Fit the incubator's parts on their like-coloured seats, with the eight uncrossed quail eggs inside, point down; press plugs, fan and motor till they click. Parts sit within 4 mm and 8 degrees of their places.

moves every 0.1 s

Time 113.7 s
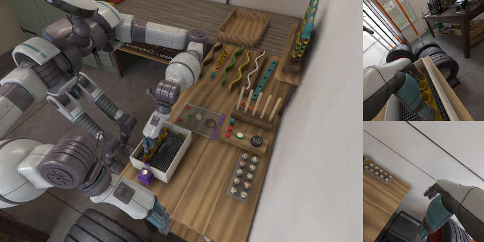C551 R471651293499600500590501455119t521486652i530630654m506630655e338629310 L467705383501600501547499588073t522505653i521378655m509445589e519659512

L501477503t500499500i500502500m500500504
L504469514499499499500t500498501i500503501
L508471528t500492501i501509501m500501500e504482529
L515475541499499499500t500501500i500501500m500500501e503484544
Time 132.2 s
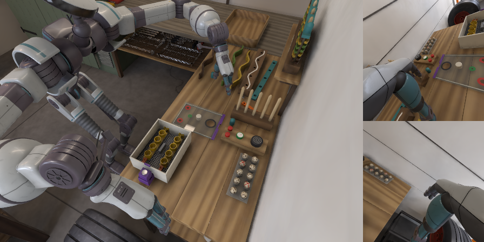C551 R471651293499600500590501455119t521486652i530630654m506630655e338629310 L552688460504600501460500592082t521511653i521373653m509446593e500645591

L552519505500490500500
L552521491500490500500
L550522480499491500500
L547523474499491500500
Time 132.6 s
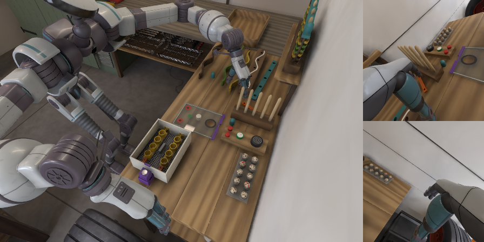C551 R471651293499600500590501455119t521486652i530630654m506630655e338629310 L576697460502600501446500584082t521511653i521373653m509446593e505648582

L541521471499492500500e520508460
L535519472500493499500
L526513477500495499500
L516509483500497499500
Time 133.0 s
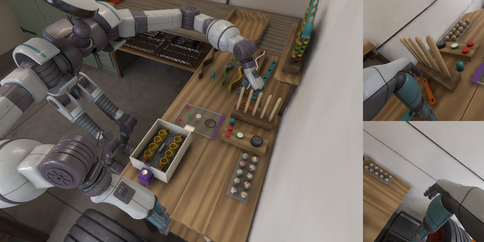C551 R471651293499600500590501455119t521486652i530630654m506630655e338629310 L590705450500600500438500579082t521511653i521373653m509446593e512652567

L509505490499498499500
L504503495
L502501498
L500500498500500499500
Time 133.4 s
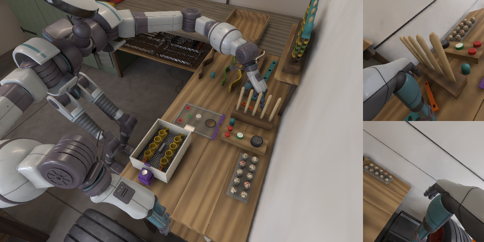C551 R471651293499600500590501455119t521486652i530630654m506630655e338629310 L593706447501600500437501578082t521511653i521373653m509446593e513653564

hold
hold
hold
hold
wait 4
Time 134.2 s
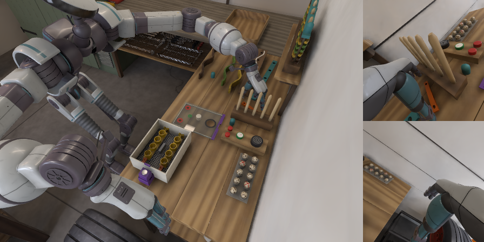C551 R471651293499600500590501455119t521486652i530630654m506630655e338629310 L593706447502600500437501578082t521511653i521373653m509446593e513653564

L500508500
L500516499
L500522499
L500521499e500505498
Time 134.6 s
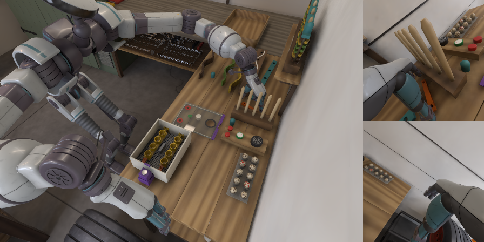C551 R471651293499600500590501455119t521486652i530630654m506630655e338629310 L593712447501600500437501578082t521511653i521373653m509446593e513655563

L500518500
L500512500
hold
hold
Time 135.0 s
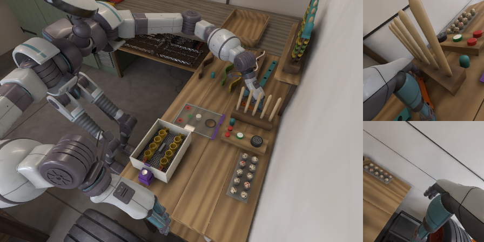C551 R471651293499600500590501455119t521486652i530630654m506630655e338629310 L593717447502600500437501578082t521511653i521373653m509446593e513656563

hold
Lt500494501i500508502
Lt500493500i500509501
Lt500494500i500508501
Lt500499500i501500500
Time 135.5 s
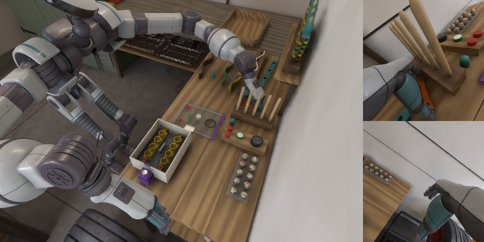C551 R471651293499600500590501455119t521486652i530630654m506630655e338629310 L593717447502600500437501578073t521506653i521380654m509446593e513656563

Lt500496501i500503501m500500499
Lt500492502i500508502m500500496
Lt500489502i500511502
Lm500500496
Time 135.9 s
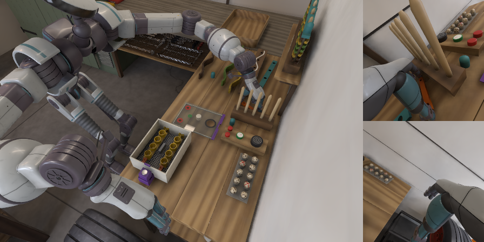C551 R471651293499600500590501455119t521486652i530630654m506630655e338629310 L593717447502600500437501578071t521505653i521381655m509446590e513656563

L500496500t500489502i500511502m500500496
L500488500m500500496
L500483500m500500496
L500484500m500500496
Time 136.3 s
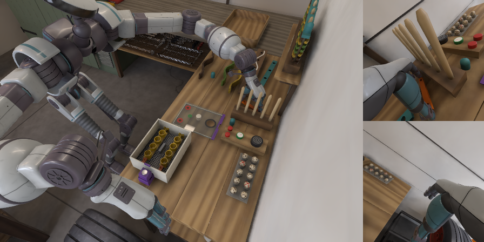C551 R471651293499600500590501455119t521486652i530630654m506630655e338629310 L593713447502600500437501578071t521505654i521381655m509445585e513655563

L499489500
L500493500i501510501m500500496
L500497500
hold
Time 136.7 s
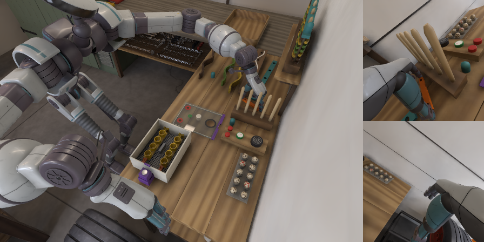C551 R471651293499600500590501455119t521486652i530630654m506630655e338629310 L593709447502600500437501578071t521505654i521382655m509445580e513654563

Lm500499498
hold
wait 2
L496489503500499500500
L492476507500498500500
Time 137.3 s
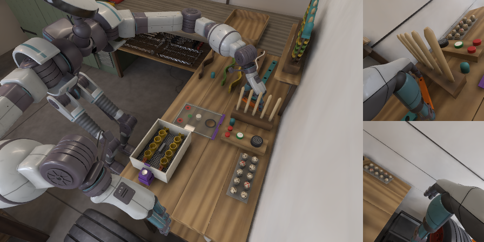C551 R472651293499600500590501455119t521486652i530630654m506630655e338629310 L592707447502600500436501577072t521505654i521381655m509444579e513654564

L488461511500497500500e496481516
L484453513500496500500
L480448512500495500500
L478448510500495500500
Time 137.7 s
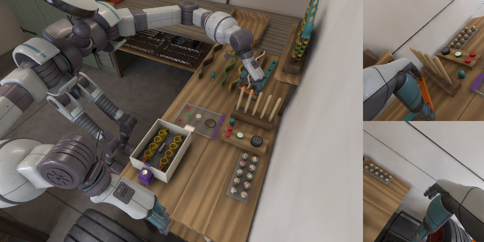C551 R471651293499600500590501455119t521486652i530630654m506630655e338629310 L585688452502600499432502573072t521505654i521381655m509444579e511646571

L476448507500496501500e496478511
L473449504500496501500e496477510
L469452499501495501500
L465455494501495501500
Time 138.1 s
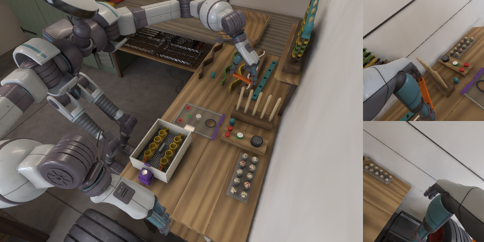C551 R471651293499600500590501455119t521486652i530630654m506630655e338629310 L573667454502600500427502568072t521505654i521381655m509444579e509638576

L461461485500495501500
L458469478500495500500
L457480470500496500500e508487481
L457489464501497501500e510486476
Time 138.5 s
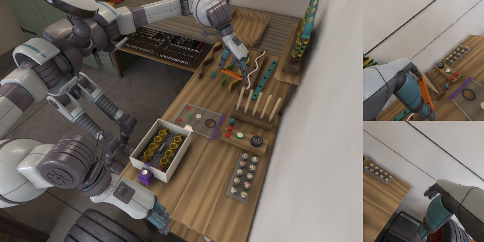C551 R471651293499600500590501455119t521486652i530630654m506630655e338629310 L556656444502600499423502563072t521505654i521381655m509444579e510633572

L458496460501497501500
L459499459500497500500
L459501459500497500500
L459501460500498501500e511491463
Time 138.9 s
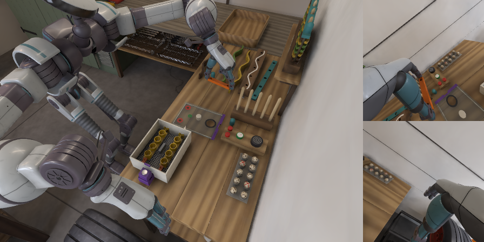C551 R471651293499600500590501455119t521486652i530630654m506630655e338629310 L539656427502600500420502560072t521505654i521381655m509444579e515630559

L459501460500498501500
L459501460500497500500
L458504459500497500500
L459504459500497500500e507493452
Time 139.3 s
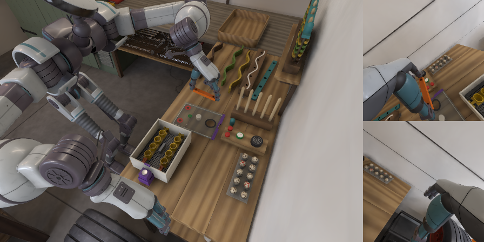C551 R471651293499600500590501455119t521486652i530630654m506630655e338629310 L522656411502600499418502556072t521505654i521381655m509444579e519627541

L460506459500498500500e505493452
L459508460500498500500e503494451
L460510461500498500500e501498449
L460513461500497500500e499499448
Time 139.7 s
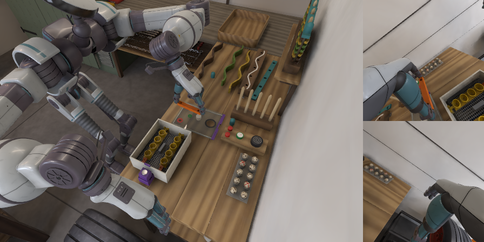C551 R471651293499600500590501455119t521486652i530630654m506630655e338629310 L505660395502600500416502554072t521505654i521381655m509444579e520624521

L461516461e496501446
L461518462500498500500e494502447
L462522463500498500500e493506450
L463524464499497500500e491508451
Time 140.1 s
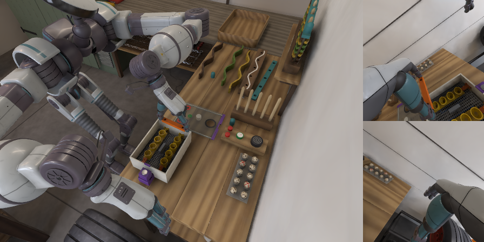C551 R471651293499600500590501455119t521486652i530630654m506630655e338629310 L491667381502600500414502551072t521505654i521381655m509444579e518625499

L465528466
L466533468500498500500
L468536469500498500500
L470538471e485519459
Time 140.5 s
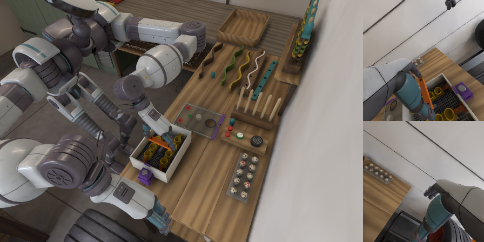C551 R471651293499600500590501455119t521486652i530630654m506630655e338629310 L475682366502600500412502548072t521505654i521381655m509444579e513632480

L474538475499499500500t501489501e486518466
L478535480499499500500e488518473
L485528486e490516480
L491519491e493511487
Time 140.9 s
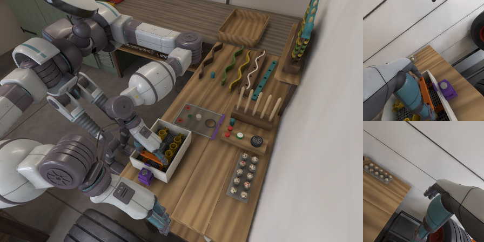C551 R471651293499600500590501455119t521486652i530630654m506630655e338629310 L467695358502600500412502547071t522505653i521381655m509444579e508639468

L495511496
L497506498
hold
hold
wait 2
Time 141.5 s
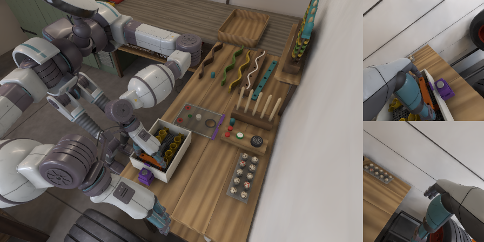C551 R471651293499600500590501455119t521486652i530630654m506630655e338629310 L466697357502600499412502547071t522505653i521381655m509444579e507641466

hold
L500504501
L500507501
L500509501
L500508500
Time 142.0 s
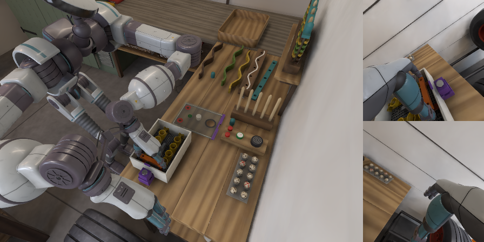C551 R471651293499600500590501455119t521486652i530630654m506630655e338629310 L466699358502600499412502547071t522505653i521381655m509444579e507642467

L500509500
L500509500
L500509500
L500508500
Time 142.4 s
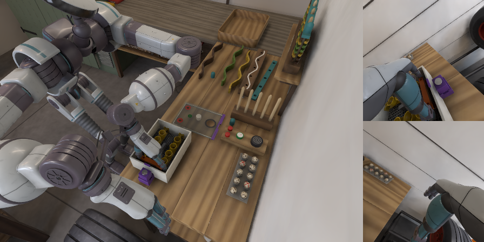C551 R471651293499600500590501455119t521486652i530630654m506630655e338629310 L466703358502600499412502547071t522505653i521381655m509444579e507645467

L500506500
L500504500e500499500
hold
hold
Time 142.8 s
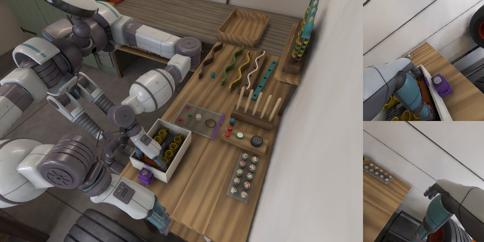C551 R471651293499600500590501455119t521486652i530630654m506630655e338629310 L466705357502600499412502547071t522505653i521381655m509444579e507645467

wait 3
Lt500495501i500505501
Lt500501500i500501500
Li500499500
hold
Lt500500501i500499500
Lt500501500i500499500
Lt500504500i500496500
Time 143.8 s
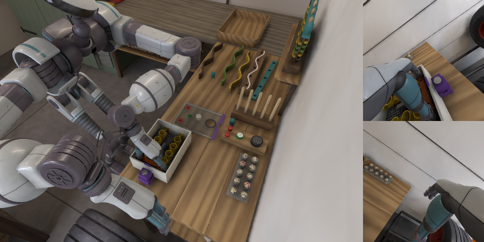C551 R471651293499600500590501455119t521486652i530630654m506630655e338629310 L466705358502600499412502547075t522507654i521379655m509444579e507645467

hold
Lt500502500m500501504
Lm500500507
Lm500499509
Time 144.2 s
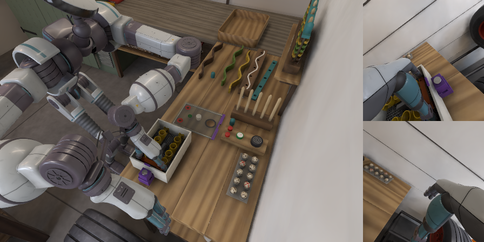C551 R471651293499600500590501455119t521486652i530630654m506630655e338629310 L466705358502600499412502547079t522510653i521375654m509445582e507645467

Li500499500m500500508
Lm500501506
Lm500501505
hold
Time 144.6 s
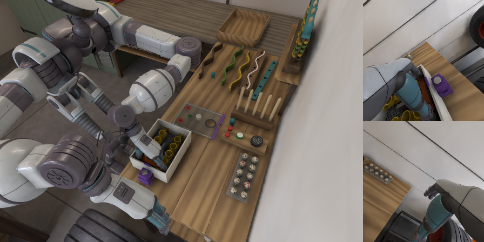C551 R471651293499600500590501455119t521486652i530630654m506630655e338629310 L466705358502600499412502547079t522510653i521375654m509446591e507645467

hold
L500489501500501501500
L501478501500502501500t500498500i500502500
L506469503500506500500t500494500i500505500e507481512
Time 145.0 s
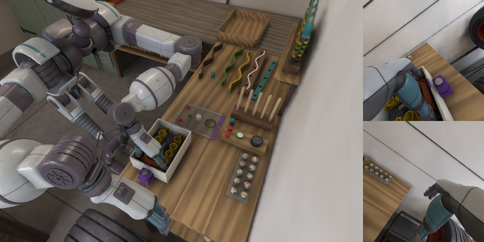C551 R471651293499600500590501455119t521486652i530630654m506630655e338629310 L466701358501600499412501548078t522509653i521377655m509446593e507643468

L514469505500510500500t500491500i500508500e510479520
L531473507500512500500t500490500i500507499e514483531
L546480508500513500500t500490500e517490541
L554489508500512501500t500489500i500505499e516496542
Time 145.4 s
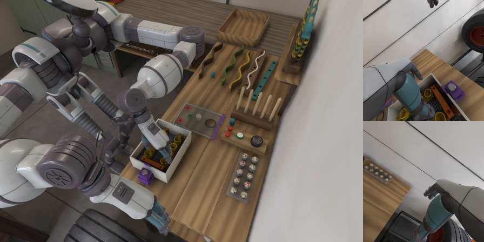C551 R471651293499600500590501455119t521486652i530630654m506630655e338629310 L477690360502600499421502562061t522498653i522388655m509446593e513636479

L556493507500511501500t500489500i500507500e514499541
L556496507500510500500t500489500i500509500e511502536
L556498507500510500500t500489500i500510500e509503534
L555500507500509500500t500490500i500510500e507504529
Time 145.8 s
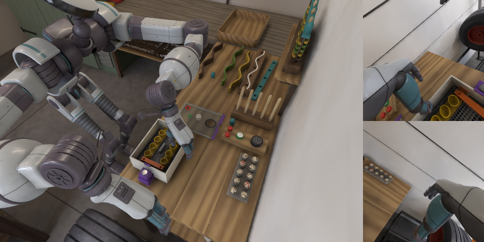C551 R471651293499600500590501455119t521486652i530630654m506630655e338629310 L500688363501600500431500573043t522485653i522398655m509446593e518636494

L556501506499509500500t499491500i500511500e506504527
L556503506499508500500t500491500i501511500e504505521
L557503506500508500500t500491500i501507500e503506518
L556503506500509500500t500497500i500506500e502506513
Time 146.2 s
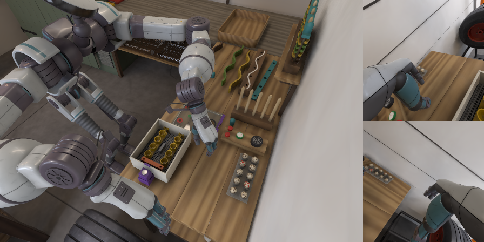C551 R472651293499600500590500455119t521486652i530630654m506630655e338629310 L523688365501600500441500581025t521473653i522410655m509446593e519638502

L555506507500509500500t500498500i500505500e502508512
L556505506499509500500t500501500i500502500e501507509
L556507506499509500500t501495499i501505499m500500499e501509502
L556508506499509499500t500499500i500501500m500500501e500510499
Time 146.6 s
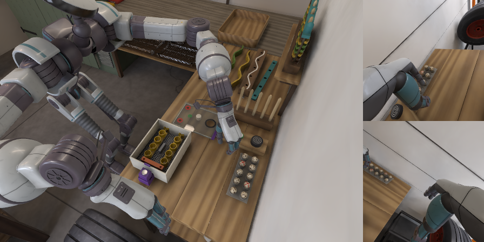C551 R471651293499600500590500455119t521486652i530630654m506630655e338629310 L546690368500600500452500588021t521471653i523414655m509446593e520641505

L553512505500509499500t500499500i500502500m500500501e498512495
L548514504500509499500t500496499i500504499m500500499e497512491
L541517504500509499500t500499500i500499500m499500500e497513488
L527518503500507499500
